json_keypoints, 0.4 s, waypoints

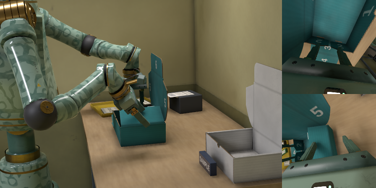R 429 -171 961, 59 25 -77, -1 -95 -32, 86. L 436 90 931, 0 0 -100, -100 0 0, 57. Base. Camera 160 -1712 1377, 17 96 -21, 98 -18 -5
{"right": {"points": [358.7, -201.7, 1052.8, 430.0, -121.2, 977.9, 428.8, -221.2, 943.8]}, "left": {"points": [435.9, 90.5, 1051.5, 397.6, 90.5, 931.4, 474.7, 90.3, 931.6]}, "base": [0.0, 0.0, 0.000]}

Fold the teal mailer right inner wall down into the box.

{"right": {"points": [359.5, -198.5, 1023.6, 430.5, -119.4, 957.4, 429.8, -181.3, 921.4]}, "left": {"points": [436.3, 91.2, 1044.4, 397.1, 91.4, 924.5, 474.9, 91.2, 924.3]}}
